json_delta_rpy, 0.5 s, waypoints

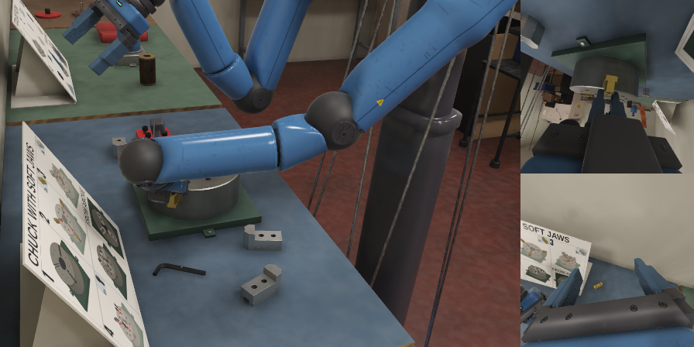R 528 -336 369, 74 -20 -64, 3 -95 32, 94. L 438 -174 124, -58 -50 -64, 65 -76 0, 14. Base. Camera 947 626 685, -59 -64 -49, -76 65 6

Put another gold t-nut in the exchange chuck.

{"right": {"position": {"x": -0.2, "y": 0.0, "z": 0.1}}, "left": {"position": {"x": -8.5, "y": -8.5, "z": -5.7}, "rotation": {"roll": 0.0, "pitch": -0.1, "yaw": -0.3}, "grip": 0.00}, "base": {"forward": -0.1, "left": 0.0, "turn_left": 0.0}}
